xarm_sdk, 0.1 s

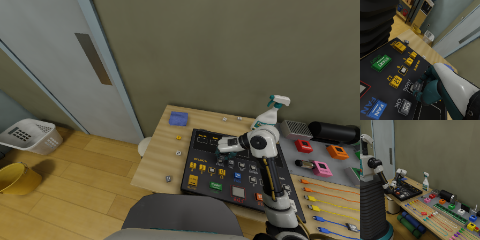R 346 -186 89, 0 0 -100, 18 98 0, 12, tips 16 27 124, 15 63 126, 6 45 63, -10 43 56, -22 42 51. Base. Camera 75 0 649, 67 4 -75, 5 -100 0
arm.set_servo_cartesian([346.1, -186.3, 89.3, -179.9, 0.1, 169.4])
arm.set_gripper_position(105)
arm.move_thumb(15.9, 26.9, 124.0)
arm.move_index(15.2, 62.8, 125.5)
arm.move_middle(6.5, 44.6, 62.9)
arm.move_ring(-10.0, 43.5, 55.8)
arm.move_little(-21.9, 41.5, 51.2)
base.move(0.0, 0.0, 0.0)

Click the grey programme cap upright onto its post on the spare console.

arm.set_servo_cartesian([345.2, -185.2, 76.1, -181.1, 0.3, 170.4])
arm.set_gripper_position(0)
arm.move_thumb(17.0, 38.6, 121.0)
arm.move_index(17.3, 52.2, 122.5)
arm.move_middle(6.5, 44.6, 62.8)
arm.move_ring(-10.1, 43.7, 55.5)
arm.move_little(-21.2, 40.8, 51.4)
base.move(-0.1, 0.3, 0.0)
